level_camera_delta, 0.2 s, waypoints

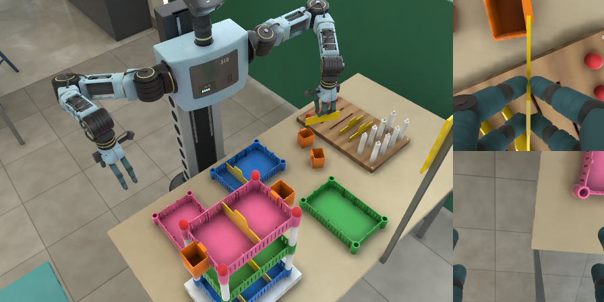R -402 943 789, 0 100 0, 70 0 -72, 112, tips 19 -66 131, 19 66 131, -19 66 131, -19 -66 131. L 337 1029 1140, 1 100 0, -25 0 97, 0, tips 19 7 130, 19 -7 131, -19 -7 130, -19 7 130. Base. Camera 1144, -4 74 68, 100 5 0

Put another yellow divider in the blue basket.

R500500500500500500500m500500500r500500500 L431497459499533501501t500491496i500515492m500514493r500487493 B500500500
